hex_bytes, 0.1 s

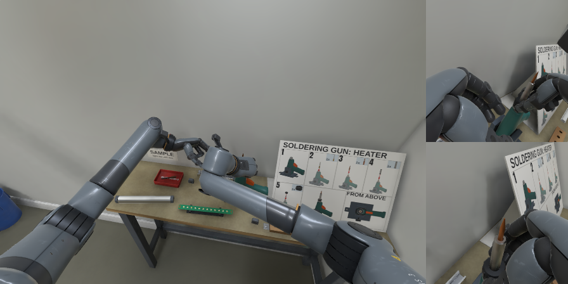R 109 542 498, -4 88 47, 100 0 8, 26, tips 15 24 123, 25 68 125, 6 66 124, -13 42 57. L -27 503 505, 63 57 -52, -64 1 -77, 28, tips 17 -25 124, 25 -69 125, 6 -69 125, -13 -40 66. Base. Camera 708, 0 63 78, 100 0 0

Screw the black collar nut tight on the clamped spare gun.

8088077FD8CB818673AF17FF7EB801801814802800815801800800800800800800800800800B6C800800800800800800800800800800800800800800800
